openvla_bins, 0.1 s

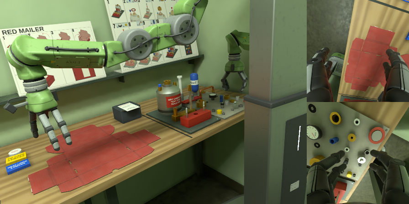R 432 -75 1214, 10 95 31, 86 7 -51, 58, tips 19 -37 147, 18 37 147, -18 37 147, -18 -37 146. L -309 107 687, 12 94 31, -73 -13 67, 126, tips 18 74 147, 18 -74 147, -18 -74 147, -18 74 147. Base. Camera 458, -12 -94 -31

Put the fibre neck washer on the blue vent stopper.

144 133 131 127 120 126 118 128 128 128 128 128 128 128 128 128 128 128 128 128 128 128 128 128 128 255 128 128 128 128 128 128 128 128 128 128 128 128 128 128 128
